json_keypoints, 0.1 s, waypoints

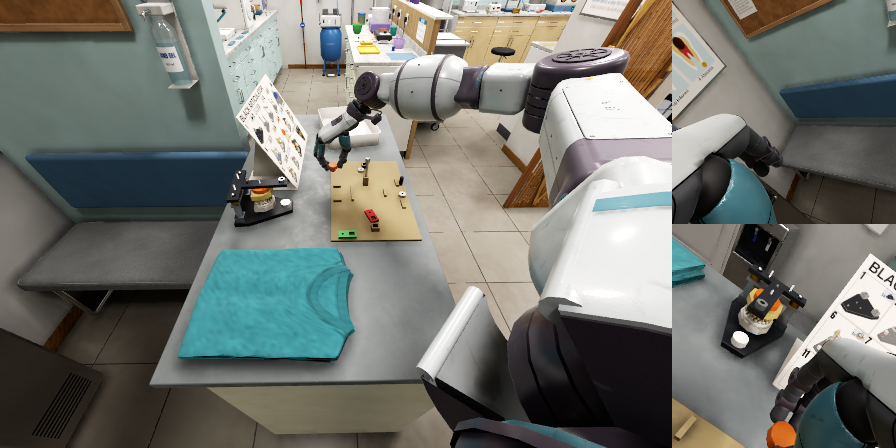R 691 -605 100, 1 -1 -100, 69 72 0, 22, tips 22 36 153, 34 79 154, 9 79 154. L 720 175 466, 1 0 -100, -100 0 -1, 119, tips 22 14 152, 30 -130 154, 6 -130 154. Base. Head -47 45. Camera 165 -59 576, 48 -51 -71, -73 -68 0
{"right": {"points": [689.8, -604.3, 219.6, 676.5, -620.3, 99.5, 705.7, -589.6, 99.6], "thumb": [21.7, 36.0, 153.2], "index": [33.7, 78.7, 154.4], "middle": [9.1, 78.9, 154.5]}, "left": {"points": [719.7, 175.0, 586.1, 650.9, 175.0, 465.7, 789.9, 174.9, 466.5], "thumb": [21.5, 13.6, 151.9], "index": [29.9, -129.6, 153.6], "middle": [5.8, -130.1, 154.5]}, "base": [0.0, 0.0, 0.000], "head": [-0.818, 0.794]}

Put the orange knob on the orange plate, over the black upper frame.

{"right": {"points": [696.3, -589.8, 230.1, 687.3, -601.8, 110.2, 704.7, -579.1, 110.0], "thumb": [22.6, 46.3, 150.7], "index": [32.9, 73.5, 153.0], "middle": [8.8, 75.6, 153.4]}, "left": {"points": [721.2, 174.5, 586.4, 651.6, 174.5, 466.5, 790.6, 174.5, 466.4]}, "base": [0.5, 0.3, 0.000], "head": [-0.809, 0.787]}
